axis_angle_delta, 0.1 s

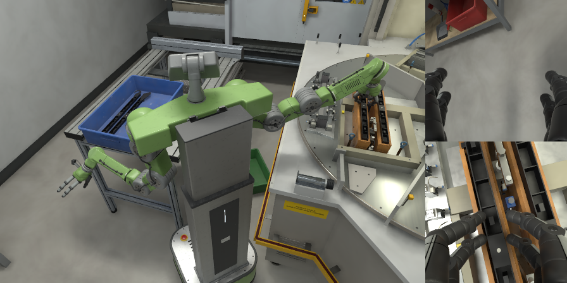R -28 -876 1050, 24 -38 -89, -85 -53 0, 26, tips 18 -21 146, 18 21 147, -18 22 147, -18 -22 147. L 416 595 725, 6 70 -71, 60 -59 -54, 126, tips 18 74 147, 18 -74 147, -18 -74 147, -18 74 147. Camera -792 308 1918, 67 -30 -68, -44 -90 -4

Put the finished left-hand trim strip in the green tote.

right position: 0.1 0.1 -0.1; gripper: 2.6; thumb: 0.0 0.1 0.0; index: 0.0 0.0 0.0; middle: 0.0 -0.1 -0.1; ring: 0.0 0.0 0.0
left position: 0.0 0.0 0.0; rotation: -0.49 0.87 -0.01 0.1
